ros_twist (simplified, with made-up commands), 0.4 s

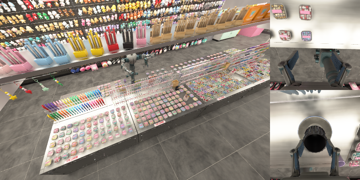R 712 -201 137, -2 1 -100, -1 -100 -1, 65. L 448 227 230, 0 0 -100, 0 -100 0, 96. Base. Camera 2189 -590 1488, -66 18 -73, 33 94 -6

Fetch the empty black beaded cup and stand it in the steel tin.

right_twist: {linear: {x: 0.001, y: 0.001, z: -0.074}, angular: {x: 0.00, y: 0.00, z: 0.00}}
right_gripper: {position: 0.058}
left_twist: {linear: {x: 0.000, y: 0.000, z: 0.000}, angular: {x: 0.00, y: 0.00, z: 0.00}}
left_gripper: {position: 0.096}
cmd_vel: {linear: {x: 0.000, y: 0.000}, angular: {z: 0.000}}
